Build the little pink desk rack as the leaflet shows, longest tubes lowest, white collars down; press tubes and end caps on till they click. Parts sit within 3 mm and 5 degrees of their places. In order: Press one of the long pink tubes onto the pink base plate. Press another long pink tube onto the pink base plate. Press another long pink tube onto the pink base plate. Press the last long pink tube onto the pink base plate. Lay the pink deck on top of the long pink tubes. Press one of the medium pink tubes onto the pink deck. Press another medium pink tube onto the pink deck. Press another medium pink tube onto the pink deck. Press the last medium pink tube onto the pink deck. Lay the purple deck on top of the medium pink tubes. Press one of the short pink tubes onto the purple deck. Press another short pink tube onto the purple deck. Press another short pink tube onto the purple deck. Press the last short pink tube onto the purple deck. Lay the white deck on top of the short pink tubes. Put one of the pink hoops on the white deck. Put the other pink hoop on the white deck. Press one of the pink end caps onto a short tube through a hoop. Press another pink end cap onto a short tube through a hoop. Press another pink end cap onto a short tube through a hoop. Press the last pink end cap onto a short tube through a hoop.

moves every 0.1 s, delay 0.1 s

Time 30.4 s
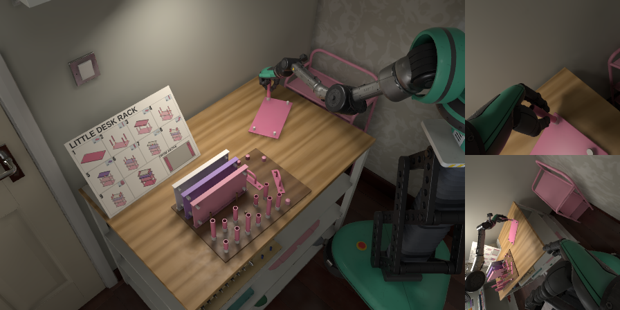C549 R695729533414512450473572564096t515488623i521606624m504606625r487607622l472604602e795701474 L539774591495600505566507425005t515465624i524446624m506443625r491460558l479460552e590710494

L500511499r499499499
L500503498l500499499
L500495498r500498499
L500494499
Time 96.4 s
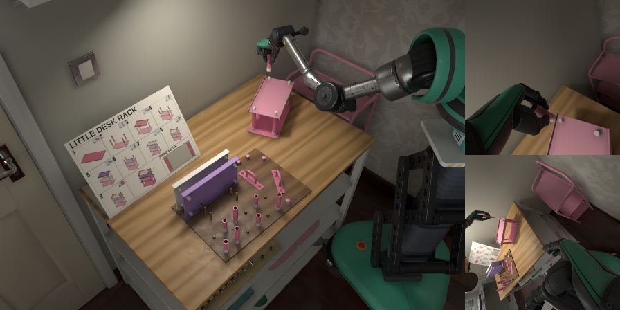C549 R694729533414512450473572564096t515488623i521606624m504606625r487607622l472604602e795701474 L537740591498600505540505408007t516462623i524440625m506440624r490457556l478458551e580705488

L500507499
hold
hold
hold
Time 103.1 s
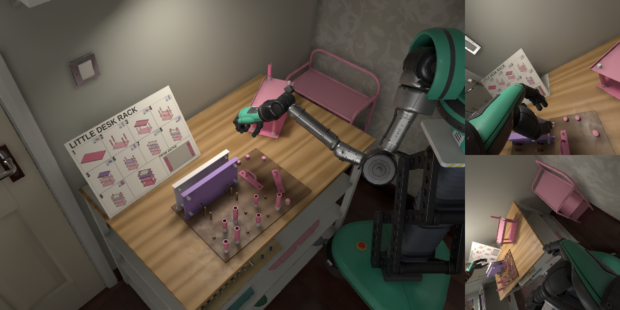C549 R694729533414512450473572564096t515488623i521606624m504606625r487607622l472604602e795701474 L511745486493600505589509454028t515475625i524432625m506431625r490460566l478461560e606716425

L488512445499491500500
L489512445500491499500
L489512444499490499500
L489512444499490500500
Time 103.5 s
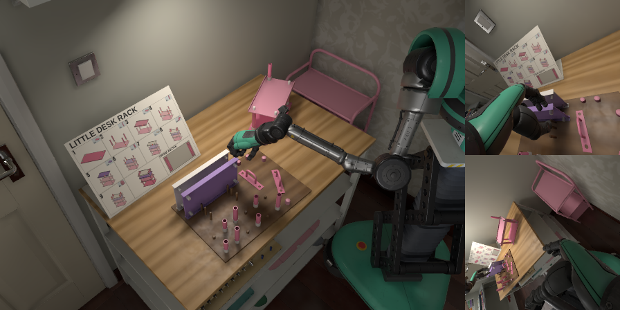C549 R694729533414512450473572564096t515488623i521606624m504606625r487607622l472604602e795701474 L507750463493600504593507465028t515475625i524432625m506431625r490460566l478461560e610714419

L490513445499489500500
L491514445499487500500
L492517449499487500500
L493521456499489500500
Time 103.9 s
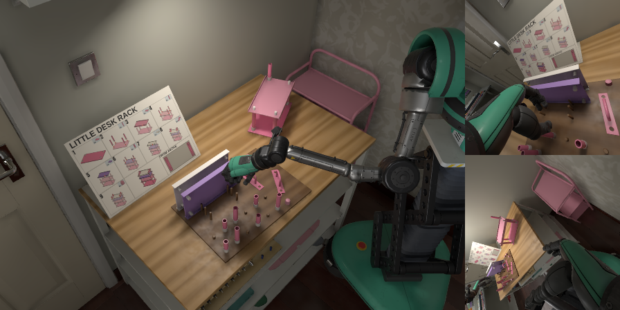C549 R694729533414512450473572564096t515488623i521606624m504606625r487607622l472604602e795701474 L503756440494600502598507481028t515475625i524432625m506431625r490460566l478461560e612713417

L496519473499494500500
L498513490
L500506500500499500500
L500503501
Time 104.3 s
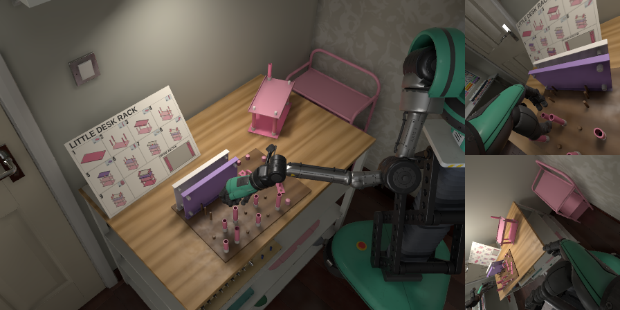C549 R694729533414513450473572564096t515488623i521606624m504606625r487607622l472604602e795701474 L502763431494600501599506489028t515475625i524432625m506431625r490460566l478461560e612713417

hold
hold
hold
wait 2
L499508500t500497499
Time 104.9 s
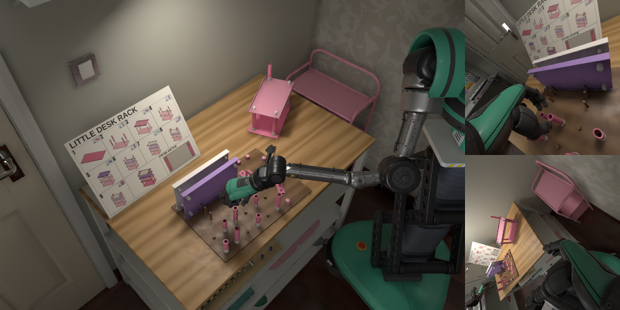C549 R694729533414513450473572564096t515488623i521606624m504606625r487607622l472604602e795701474 L502764431494600501599506489028t515475625i524432625m506431625r490460566l478461560e612713417

L499517499t501492499i499502500m500502500r500500499l501499499
L499524499t500499500i500500501m500500501r500500501l501500500
L499526500t500496499i500501500m500502500r500500499l500500499
L500527500t500502500i500501500r500500501l500500501
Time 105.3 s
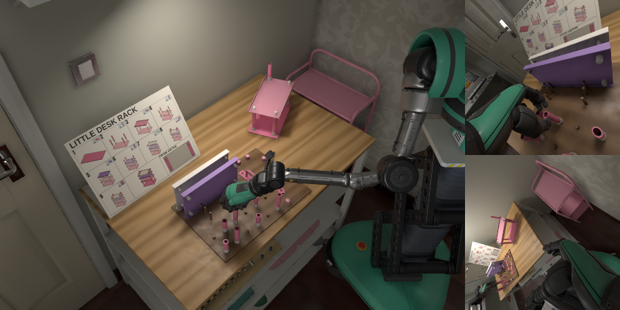C549 R694729533414513450473572564096t515488623i521606624m504606625r487607622l472604602e795701474 L501772431494600501599506489024t515471624i524432626m506432625r490460566l479461559e612715419

L500525500t500497499i500502499m500502499r500500499l500499500
L500516500t501494499i499504499m500504499r500500498l500499498
Lt501489498i499505499m500505499r500500497l501500497
Lt501491498m500504499r500500497l501500497
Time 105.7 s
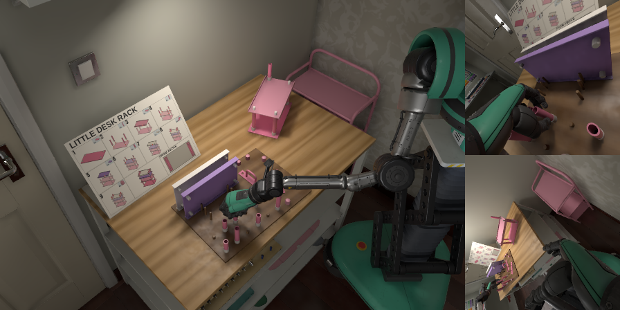C549 R694729533414513450473572564096t515488623i521606624m504606625r487607622l472604602e795701474 L501779431494600501599506489014t516465623i523436624m506436624r490460564l479460558e611716421

L501500500t499504502i501501501m500501501r500500502l500501502
Lt499505502i501498501m500499501
Lt500499500i500501500m500502500r500500501l500500501
Lt501489497i499505499m500506498r500500497l501500497
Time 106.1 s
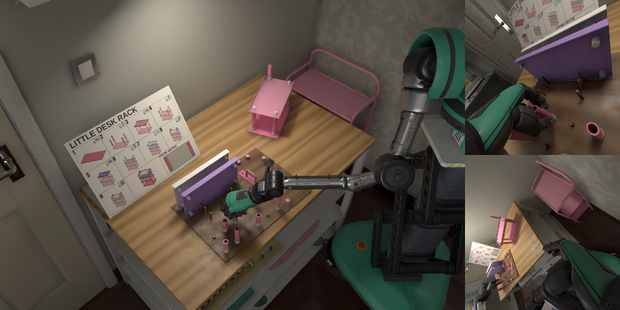C549 R694729533414512450473572564096t515488623i521606624m504606625r487607622l472604602e795701474 L501779431494600501599506489015t515467624i524436625m506437625r490460565l479461559e611716421

Lt501487496i499507499m499507498r500500497l501500497
Lt499504501i500503501m500499501r500500502l500500502
Lt499501500i500499500m500501500r500500503l500500502
Lt500495499i500501499m500504499r500499500l500499500
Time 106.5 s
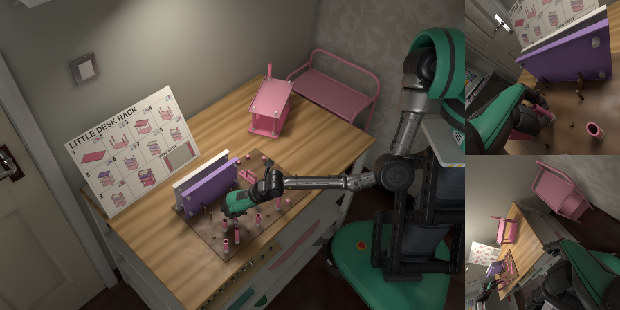C549 R694729533414513450473572564096t515488623i521606624m504606625r487607622l472604602e795701474 L501779431494600501599506489011t515465624i523440626m506438625r490460565l479461559e611716421

L500497501t501487496i500503498m500506498r500500497l501500497
L500481504500501498500
L502464509501503495500t501489496i499505498m500506497r500500497l500500498
L505457521501504493500i499505499m500507497r500500497l500500498
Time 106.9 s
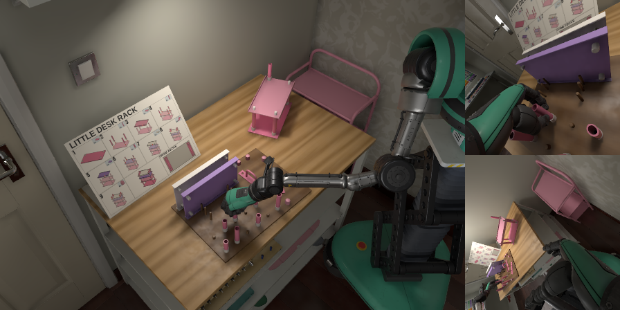C549 R694729533414513450473572564096t515488623i521606624m504606625r487607622l472604602e795701474 L502772432497600501599503488008t516462623i524440624m506439625r490460562l479461556e611714419

L509461534501503492500l500500498
L512467543502503493500r500500497l500499498
L513471547501503494500
L514475549501502495500r500499498l500499498
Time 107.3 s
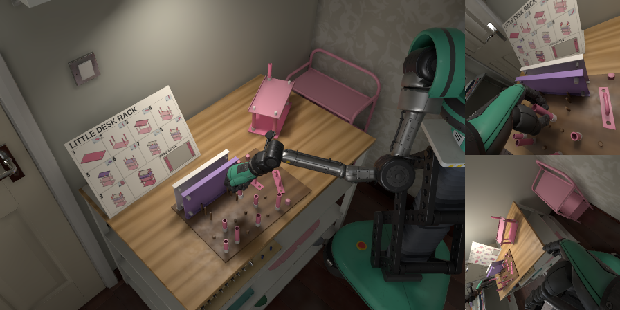C549 R694729533414513450473572564096t515488623i521606624m504606625r487607622l472604602e795701474 L506758448506600503598495483007t516462623i524440625m507439625r491460559l479460553e609713419

L515477551501501496500
L516479551501501497500
L516480551501502498500r499499499l500499499
L516482551501501498500
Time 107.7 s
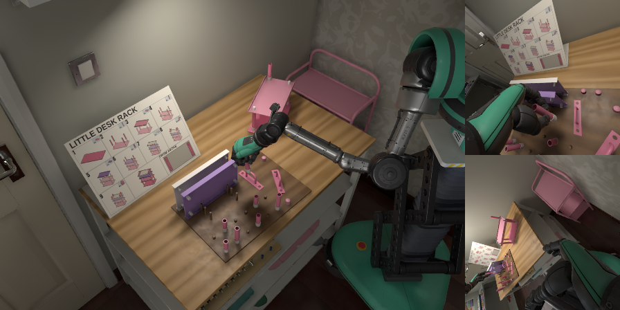C549 R694729533414513450473572564096t515488623i521606624m504606625r487607622l472604602e795701474 L513749468510599504598491482007t516462623i524440625m507439625r490459558l478459552e606715423

L517484551
L517485552r500499499l500499499
L517486551500501499500
L518486551
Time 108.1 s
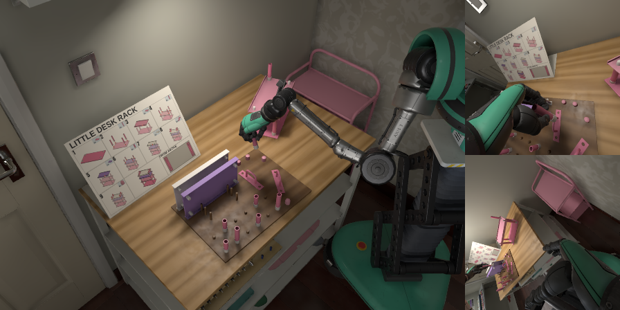C549 R694729533414513450473572564096t515488623i521606624m504606625r487607622l472604602e795701474 L519743489511599504598490481007t516462623i524440625m507439625r490458556l478458551e601718431

L518487551
L519488552
L519490552501500500500
L519490552e484500528
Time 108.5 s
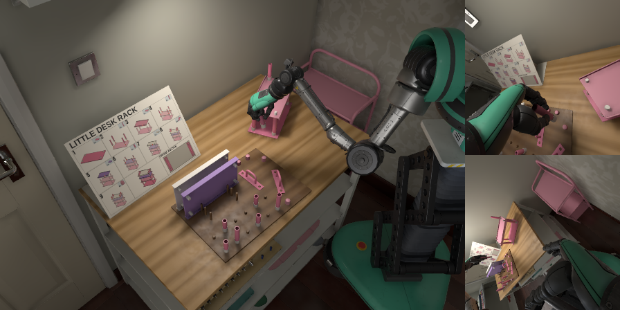C549 R694729533414513450473572564096t515488623i521606624m504606625r487607622l472604602e795701474 L527738511511599503598490481007t516462623i524440625m507439625r490458556l478458551e595719441

L520491552500499501500e484498529
L520492552
L521493552500499502500
L521494552
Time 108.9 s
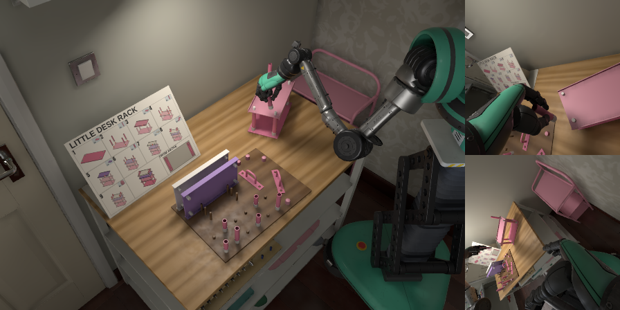C549 R694729533414513450473572564096t515488623i521606624m504606625r487607622l472604602e795701474 L535734532509600503598491482008t516462623i524440625m507439625r490458556l478458551e589718455

L522494552500499502500
L522495551500499503500
L523496551500499504500
L524499551500499504500
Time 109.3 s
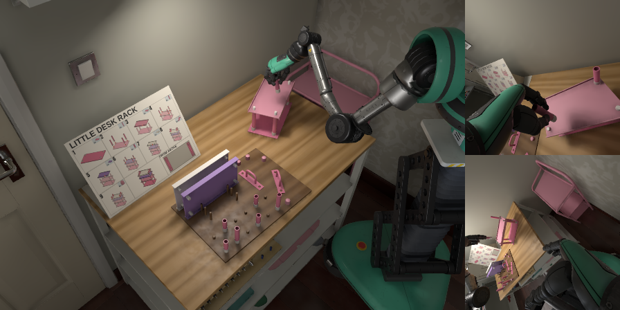C549 R694729533414513450473572564096t515488623i521606624m504606625r487607622l472604602e795701474 L544733553505600502599496484007t516462623i524440625m507439625r490458556l478458551e587717471

L525500552500498504500
L526502551500497505500
L526505550500497506500
L524514544500498505500e514492535
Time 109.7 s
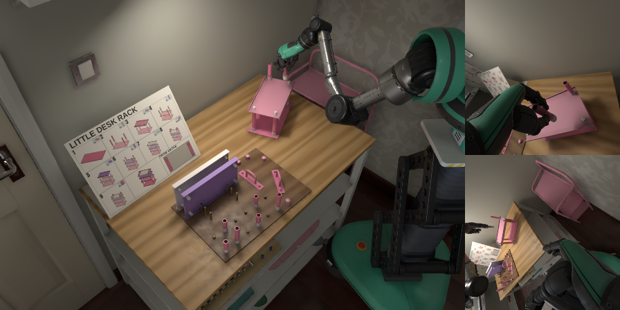C549 R694729533414513450473572564096t515488623i521606624m504606625r487607622l472604602e795701474 L554733574497600501599503488008t516462623i524440625m507439625r490458556l478458551e591714489

L520522536500499504500
L512522520
L505517507
L500510500
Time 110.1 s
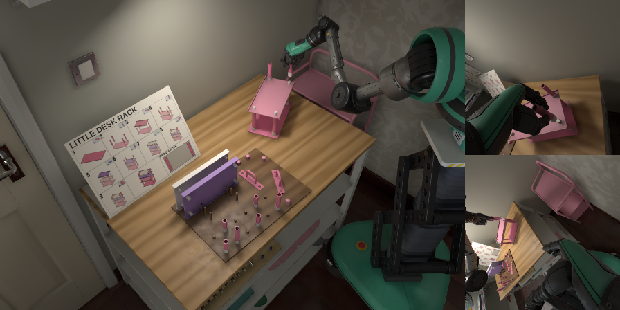C549 R694729533414512450473572564096t515488623i521606624m504606625r487607622l472604602e795701474 L559741584494600500599506489007t516462623i524440625m507439625r490458556l478458551e595712496

L499505499
L500502499t499490497r500499499
hold
hold
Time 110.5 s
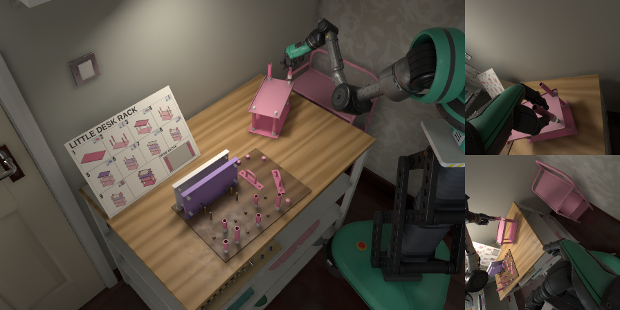C549 R694729533414513450473572564096t515488623i521606624m504606625r487607622l472604602e795701474 L559743584494600501599506489008t516462623i524440625m507439625r490457556l478458551e596713496

hold
L501505499500500503500
L503510498501500506500
L504510499
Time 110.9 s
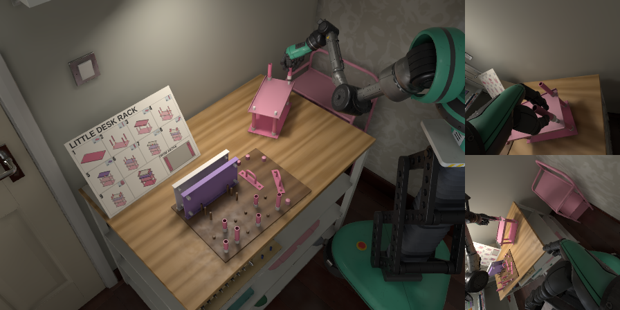C549 R694729533414513450473572564096t515488623i521606624m504606625r487607622l472604602e795701474 L559745583490599501599510489008t515463623i524440625m507439625r490457556l478458551e596714495

L502507500
L500508500
L500510499
L500507499
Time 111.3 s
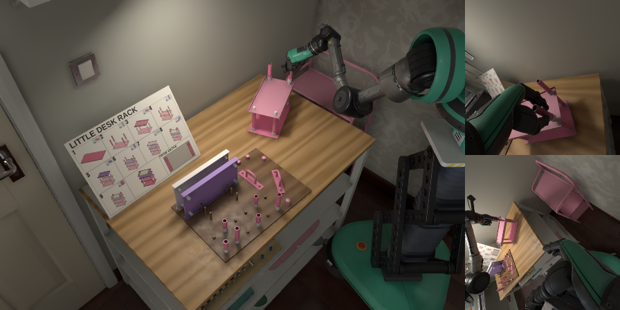C549 R694729533414512450473572564096t515488623i521606624m504606625r487607622l472604602e795701474 L560748583489599502599512489008t515463623i524440625m507439625r490457556l478458551e597715494

hold
hold
hold
L500505500t502482493i498508497m499510496r500500501
L499510500t503477490i498511496m499513494
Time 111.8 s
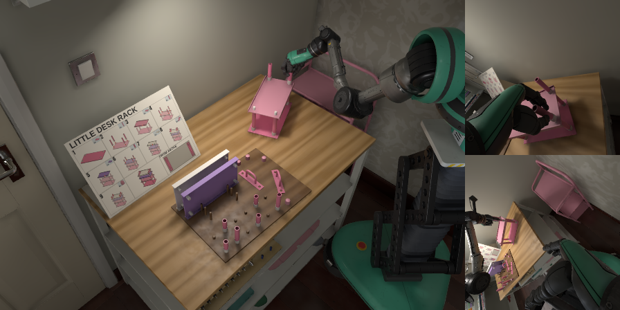C549 R694729533414512450473572564096t515488623i521606624m504606625r487607622l472604602e795701474 L560750583489599502599512489007t516462623i523441625m506439625r490457556l478458551e597715494

L499513500t503477490
L500514500t503477490i498512496m499514494r499500500
L500514500499500500500
L500510500
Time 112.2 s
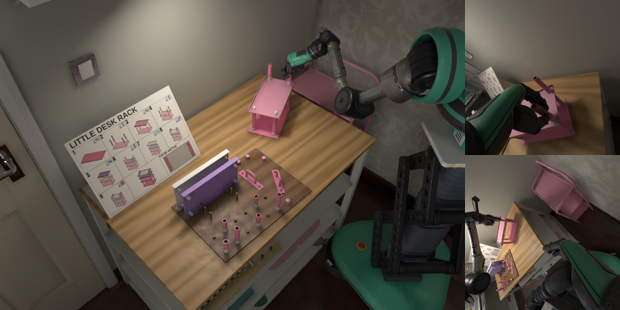C549 R695729533414512450473572564096t515488623i521606624m504606625r487607622l472604602e795701474 L560752583488599502599513489005t517460623i523441625m505440625r490457556l478458551e598715494

L499501500
L499493499
L499492499
hold
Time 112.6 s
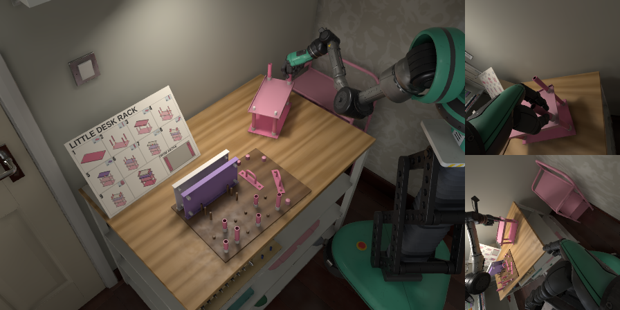C549 R694729533414512450473573564096t515488623i521606624m504606625r487607622l472604602e795701474 L559750583488599501599512489005t517461623i523442625m505440625r489457556l478458551e597715494

Lt501478490i498511495m501514493
hold
hold
L500499501
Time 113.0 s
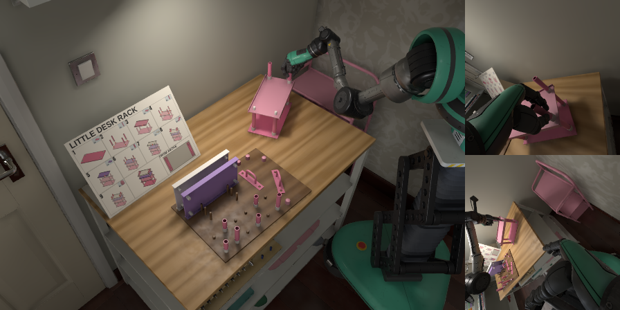C549 R694729533414512450473572564096t515488623i521606624m504606625r487607622l472604602e795701474 L559750583488599501599512489005t517461623i524442624m506440625r489457556l478458551e597715494

L500500501
L500503500
L501506500t500483493i498508497m499511495
Lt500494498i499503499m500504498
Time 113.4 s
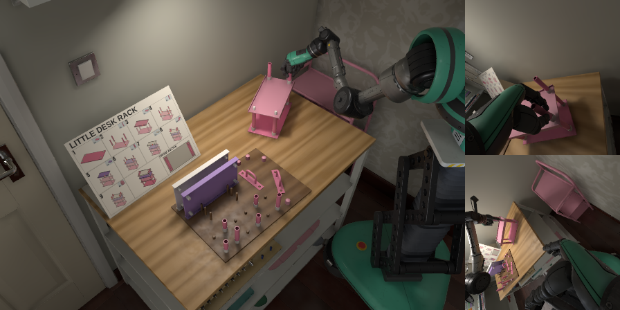C549 R694729533414513450473572564096t515488623i521606624m504606625r487607622l472604602e795701474 L559751583488599501599512489005t517461623i524442624m506440625r489457556l478458551e597715494

L500502500t500501500i500499500m500499500
Lt500501500i500499500
Lt500502500i500498500m500498500
Lt500502500i500498500m500498500
Lt500507500i500494500m500495500r500501501l500501501
Lt499508500i500493500m500494500r500501504l501503503
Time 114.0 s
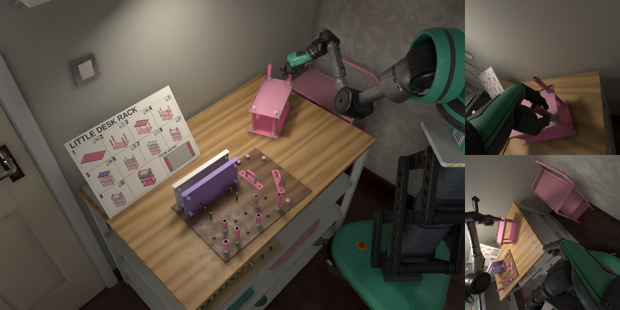C549 R694729533414512450473572564096t515488623i521606624m504606625r487607622l472604602e795701474 L559751583488599501599512489012t517464623i524438625m506436625r489457556l478458551e598715494

Lt499507501i500495501m500497500l501503504
Lt499504501i500499501r500501507l501501505
L500496500t499504501i500499501m500499500l500500503
L500482500i500499500r500501505l500500502
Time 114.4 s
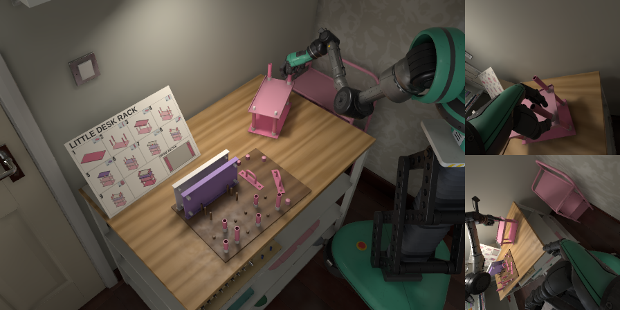C549 R694729533414512450473572564096t515488623i521606624m504606625r487607622l472604602e795701474 L559752583488599501599512489025t516472624i524433626m506432625r490459562l478461556e597715494

L500466499501499500500l500500502
L500460495503497503500e492496500
L500465489505495505500t500501500l501500502
L500479476508493508500
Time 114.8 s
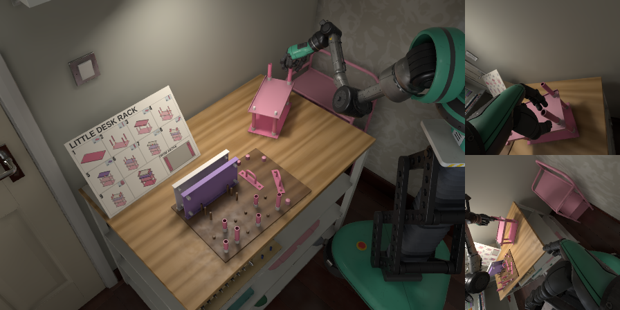C549 R694729533414512450473572564096t515488623i521606624m504606625r487607622l472604602e795701474 L559739582485599504599515492028t515475625i524432626m506431625r490460566l478461558e595714493

L498491463510490511500
L497502451509489511500l500500501
L495508445508489510500
L494513442506489509500e496509446
